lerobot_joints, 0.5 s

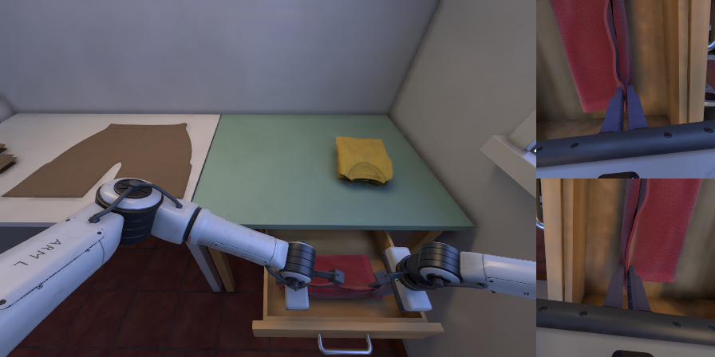R joints 67 63 -111 112 -125 51 -29, 362 -291 720, 13 6 -99, 99 4 13, 8. L joints 69 2 -113 91 -122 67 13, 352 -56 720, 13 -5 -99, -99 -4 -13, 8. Torso joints 390. Base. Head 3 45. Camera 151 4 1362, 71 4 -71, 5 -100 0
{"right_j1.pos": 67.1, "right_j2.pos": 63.4, "right_j3.pos": -111.4, "right_j4.pos": 112.3, "right_j5.pos": -125.4, "right_j6.pos": 50.8, "right_j7.pos": -29.3, "right_grip.pos": 6, "left_j1.pos": 68.5, "left_j2.pos": 2.0, "left_j3.pos": -112.8, "left_j4.pos": 90.6, "left_j5.pos": -122.1, "left_j6.pos": 66.8, "left_j7.pos": 13.2, "left_grip.pos": 6, "t1.pos": 390.2, "forward.pos": 0.0, "left.pos": 0.0, "turn_left.pos": 0.0, "pan.pos": 3.0, "tilt.pos": 45.1}

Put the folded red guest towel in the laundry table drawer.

{"right_j1.pos": 67.4, "right_j2.pos": 62.4, "right_j3.pos": -114.2, "right_j4.pos": 111.3, "right_j5.pos": -126.8, "right_j6.pos": 48.7, "right_j7.pos": -27.6, "right_grip.pos": 5, "left_j1.pos": 67.1, "left_j2.pos": 1.5, "left_j3.pos": -113.6, "left_j4.pos": 89.5, "left_j5.pos": -123.2, "left_j6.pos": 66.0, "left_j7.pos": 13.4, "left_grip.pos": 3, "t1.pos": 389.4, "forward.pos": 0.0, "left.pos": 0.0, "turn_left.pos": 0.0, "pan.pos": 3.0, "tilt.pos": 45.2}
